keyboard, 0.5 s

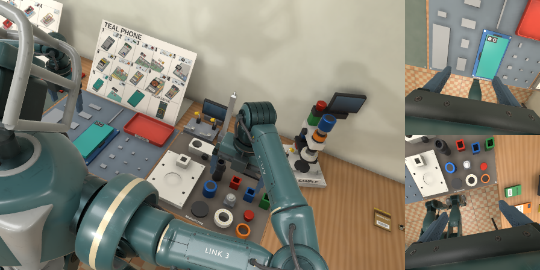R 170 622 475, 0 100 0, 92 0 -40, 110. L -350 725 803, 0 100 0, 91 0 -41, 90. Base. Camera 1675, 10 71 70, 99 -14 0

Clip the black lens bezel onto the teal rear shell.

L> a1 r2 s1 z20
